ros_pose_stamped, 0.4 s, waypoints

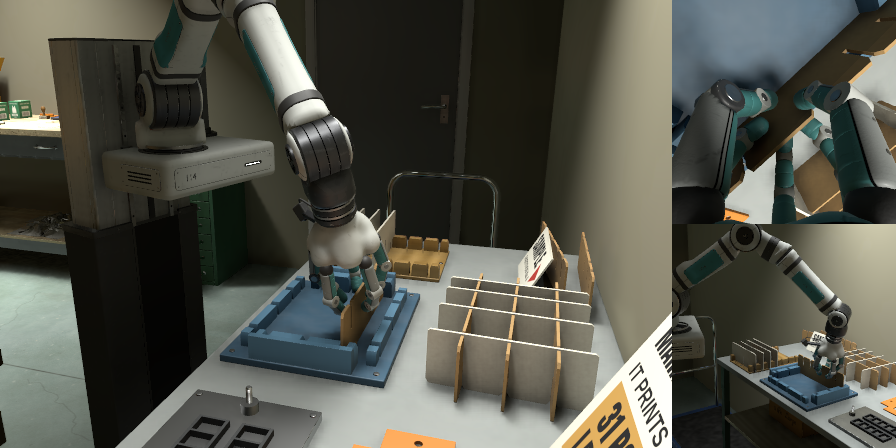R 609 -137 69, 0 36 -93, 96 25 10, 29, tips 0 -23 146, 24 -5 147, 13 18 147, -13 18 147, -24 -5 147. Base. Camera 1022 -809 416, -53 80 -28, 83 56 0
pose: {position: {x: 0.6085, y: -0.1371, z: 0.0694}, orientation: {x: -0.596, y: -0.782, z: -0.148, w: 0.110}}
gripper: {position: 0.0287}
thumb: {thumb_x: 0.0000, thumb_y: -0.0232, thumb_z: 0.1464}
index: {index_x: 0.0244, index_y: -0.0053, index_z: 0.1468}
middle: {middle_x: 0.0129, middle_y: 0.0178, middle_z: 0.1468}
ring: {ring_x: -0.0126, ring_y: 0.0180, ring_z: 0.1468}
little: {little_x: -0.0245, little_y: -0.0053, little_z: 0.1469}
base: {forward: 0.0000, left: 0.0000, turn_left: 0.000}

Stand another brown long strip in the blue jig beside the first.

pose: {position: {x: 0.6097, y: -0.1332, z: 0.1217}, orientation: {x: -0.596, y: -0.782, z: -0.148, w: 0.109}}
gripper: {position: 0.0327}
thumb: {thumb_x: 0.0000, thumb_y: -0.0252, thumb_z: 0.1463}
index: {index_x: 0.0244, index_y: -0.0070, index_z: 0.1470}
middle: {middle_x: 0.0138, middle_y: 0.0197, middle_z: 0.1470}
ring: {ring_x: -0.0145, ring_y: 0.0198, ring_z: 0.1467}
little: {little_x: -0.0242, little_y: -0.0066, little_z: 0.1468}
base: {forward: -0.0003, left: -0.0006, turn_left: 0.000}
